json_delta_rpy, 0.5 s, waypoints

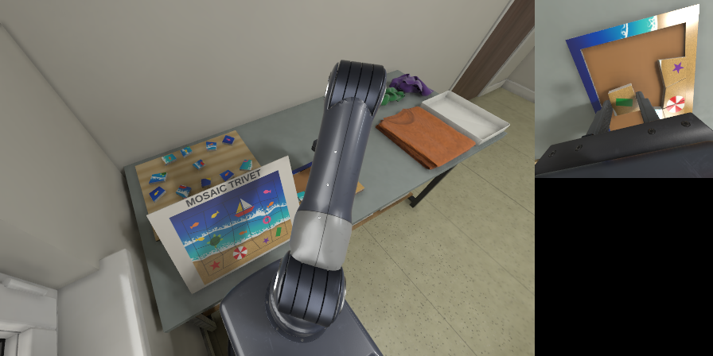R 427 -365 865, 1 1 -100, -100 -9 -1, 45. Base. Head -29 53. Camera 6 116 1590, 53 -29 -80, -48 -88 0

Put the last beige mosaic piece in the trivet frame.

{"arm": {"position": {"x": -90.7, "y": -73.4, "z": -8.0}, "rotation": {"roll": -0.2, "pitch": 0.1, "yaw": -8.4}, "grip": 0.35}, "base": {"forward": 0.2, "left": 0.2, "turn_left": 0.0}}
